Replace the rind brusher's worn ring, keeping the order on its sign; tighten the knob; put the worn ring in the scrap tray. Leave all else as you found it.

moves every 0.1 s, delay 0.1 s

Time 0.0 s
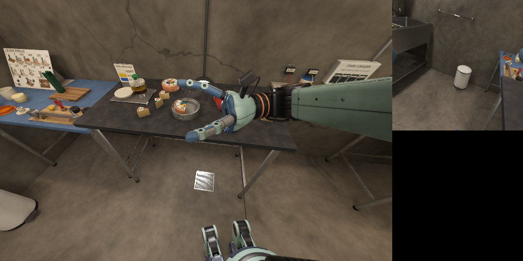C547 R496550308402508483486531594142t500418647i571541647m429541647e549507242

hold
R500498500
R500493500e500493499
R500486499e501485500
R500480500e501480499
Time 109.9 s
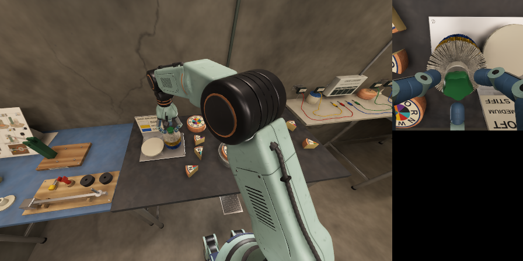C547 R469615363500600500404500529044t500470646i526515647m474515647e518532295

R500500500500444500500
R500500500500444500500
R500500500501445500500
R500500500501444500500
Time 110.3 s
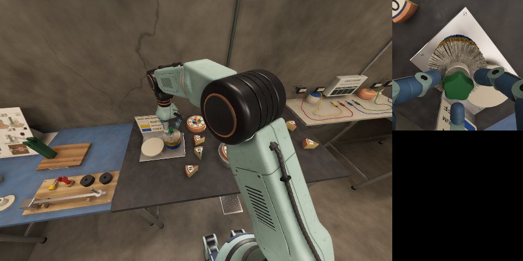C547 R469615363500600500421500438044t500470646i526515647m474515647e519532295

R500500500500445500500
R500500500500445500500
R500500500500445500500
R501500499501444500500
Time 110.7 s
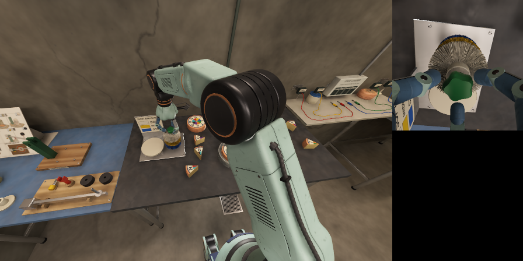C547 R469615363500600500492500400044t500470646i526515647m474515647e518532296

R500500499501447500500
R500499500500467500500
R500500500500489500500
hold
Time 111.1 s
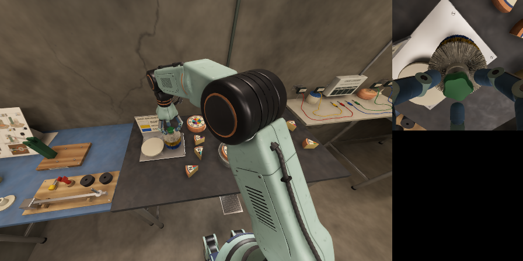C547 R469615363500600500541500409044t500470646i526515647m474515647e519532295

hold
Rt500504501i495498500m505498500
R500501501
Rt500504500i495497500m504498500
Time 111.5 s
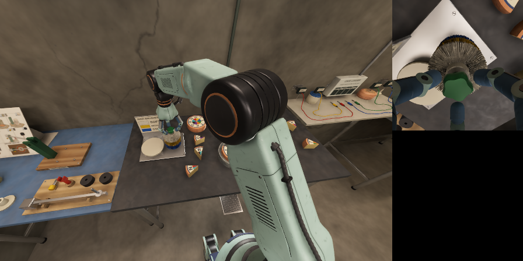C547 R469615363500600500541500409038t500473647i523513647m477514647e519532295

Rt500506500i495497500m504497500
Rt500505498i495497498m505497498
R500500500500504500500t500512495i485491492m515491492
R500500500500522500500t500518491i478487486m523487486
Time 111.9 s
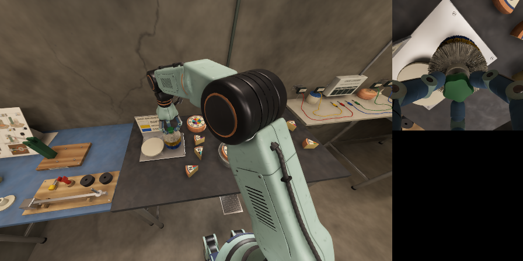C547 R469616363500600500539500408031t500476646i520511646m479513646e519532295

R500500500500541500500t500516493i480489489m520488489
R500499500500550500500i480490489m519487489
R500499500500552500500t500517492i477488487m522485487
R500499500500552500500t500520490i474487484m525483484
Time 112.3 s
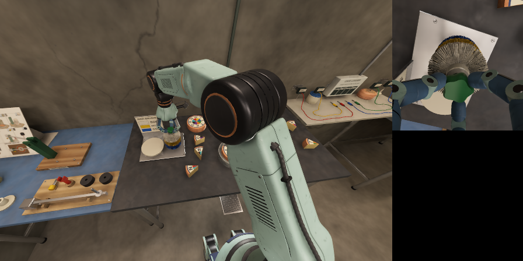C547 R469616363500600500481500402030t500477646i520511646m480513646e519532295

R500499500499551500500t500523488i471485481m527482482
R500499500499551500500t500524487i470485480m529481480
R500499500500552500500
R500499500500551500500
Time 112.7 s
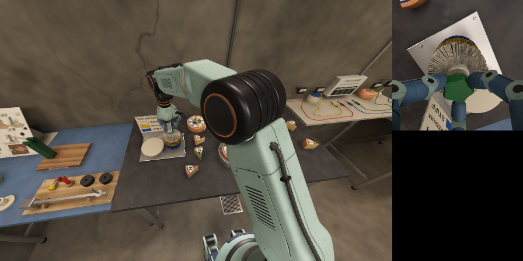C547 R469616363500600500417500444029t500478645i519511646m481513646e518532295

R500499500500552500500i469484479m529480479
R500499500500551500500
R500499500500552500500
R500499500500552500500
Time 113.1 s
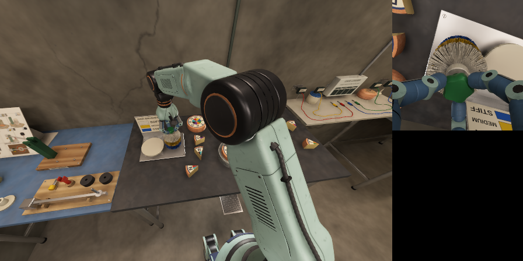C547 R469616363500600500401500517029t500478645i519511646m481513646e519532295

R500499501500553500500
R500499501500553500500
R500499500500552500500
R501499500500552500500
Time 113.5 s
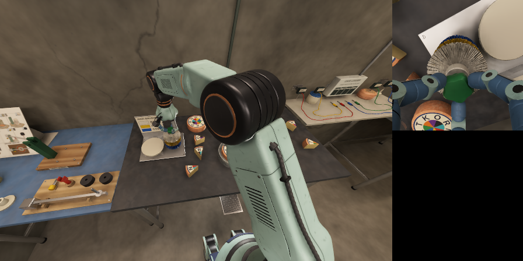C547 R469616363500600500442500582029t500478645i519511646m481513646e518532295

R501499500500552501500
R501499500500552500500
R501499500500553500500t500524487i468485479m529479479
R501499500500552500500
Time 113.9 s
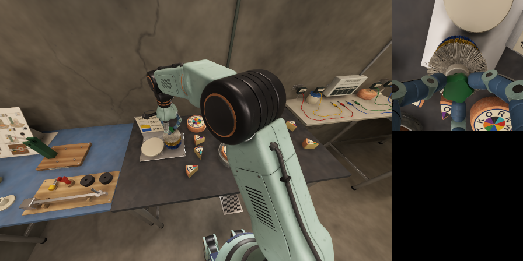C547 R469616363500600500527500596029t500478645i519511646m480513646e519532295

R501499500500552500500
R501499500500551500500
R501499500500552500500
R501499500500552500500
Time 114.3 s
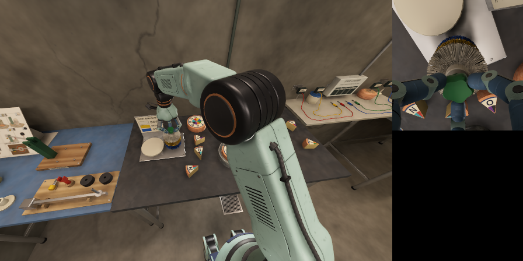C547 R469616363500600500582500558029t500478645i519511646m480512646e518532295

R501499499500552500500
R501499499500552500500
R501499499500551500500
R500499499500552500500
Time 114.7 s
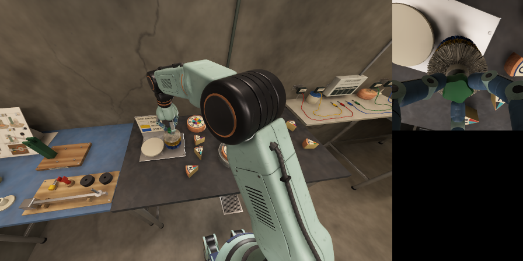C547 R469616363500600500596500474029t500478645i519511646m480512646e519532295

R500499499500548500500
R500499499500530500500
R500499499500511500500
hold
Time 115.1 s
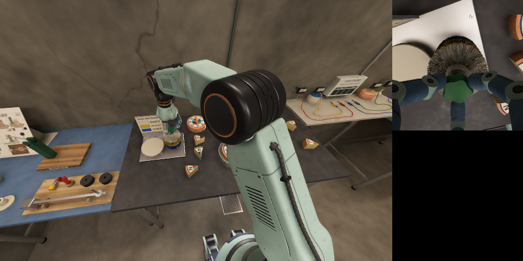C547 R469616363500600500575500434029t500478645i519511646m480512646e518532295

hold
R500498499t500519491i476488486m523484486
Rt500507497i491496496m508494496
Rt500499500i501500500m499500500
Rt500497500i502502500m498501500
Rt500496500i503502500m497502500
R500499500500496500500
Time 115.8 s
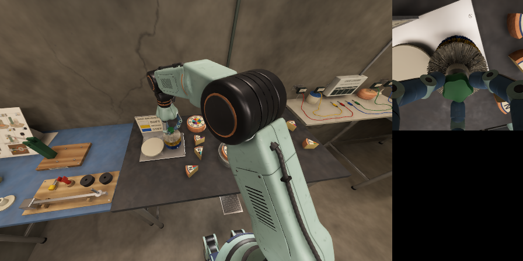C547 R469616363500600500575500433034t500475646i521512646m478513646e519532295

R500499500500477500500
R500500500500456500500i502501500
R500500500500446500500t500499500i503502500m499501500
R500500500500446500500m498501500
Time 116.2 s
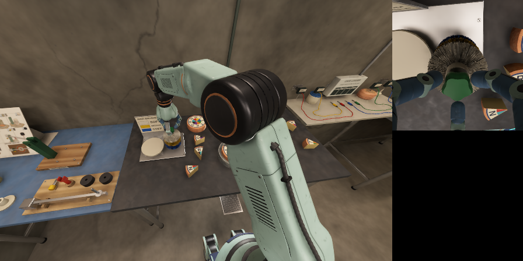C547 R469615363500600500596500473039t500472646i523513646m476514646e518532295

R500500500500445500500t500498501
R500500500500444500500
R500500500500445500500
R500500500500444500500
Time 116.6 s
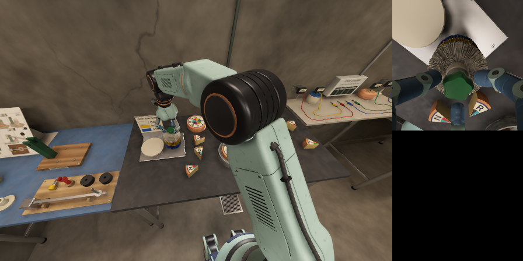C547 R469615363500600500585500552043t500470647i525515646m474515646e518532295

R500500500500445500500
R500500500500444500500
R500500500500445500500
R500500501500445500500
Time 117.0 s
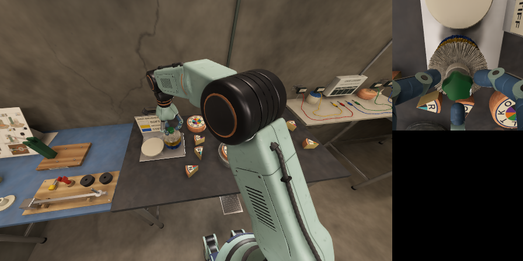C547 R469615363500600500528500596043t500470647i525515646m474515646e518532295

R500500501500445500500
R500500500500444500500
R500500500500445500500
R500500500500445500500
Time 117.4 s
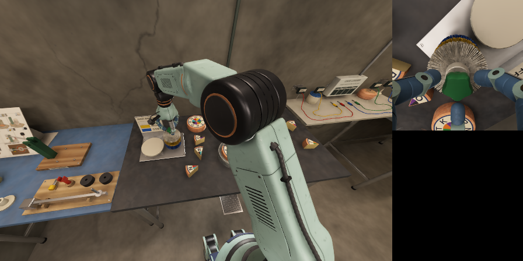C547 R469616363500600500447500585043t500470647i525515646m474515646e518532295

R500500500500444500500
R500500500500445500500
R500500500500444500500
R500500500500445500500
